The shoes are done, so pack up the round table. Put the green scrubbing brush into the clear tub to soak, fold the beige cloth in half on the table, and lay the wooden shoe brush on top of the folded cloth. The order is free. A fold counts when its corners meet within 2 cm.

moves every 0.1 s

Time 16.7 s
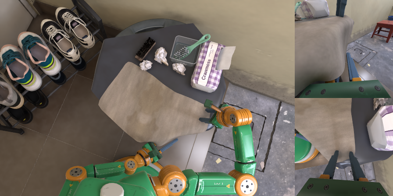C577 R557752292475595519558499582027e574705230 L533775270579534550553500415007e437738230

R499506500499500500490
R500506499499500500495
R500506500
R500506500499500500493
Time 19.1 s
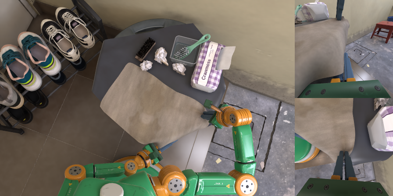C577 R557752291475595518557500582005e574705230 L533772268579534550553500415002e437737232

hold
hold
hold
hold
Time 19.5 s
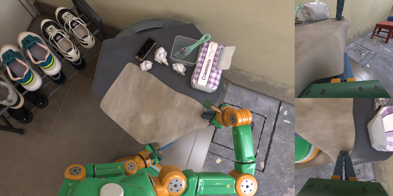C577 R557752291475595518557500582005e574705230 L533772268579534550553500415002e437737232

hold
hold
hold
R497502495 L497486492490495497500
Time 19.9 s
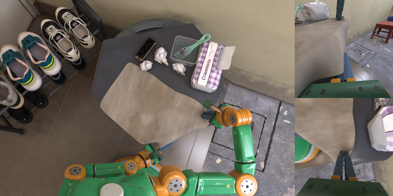C577 R557752291475595518558500582004e574705230 L533771268579535550554498416002e437737232

R493497490 L493471484480490494500
R491492490500500500495 L492465484475490492500
R491488494 L492463488472492490500
R492487499 L492464494470494489500
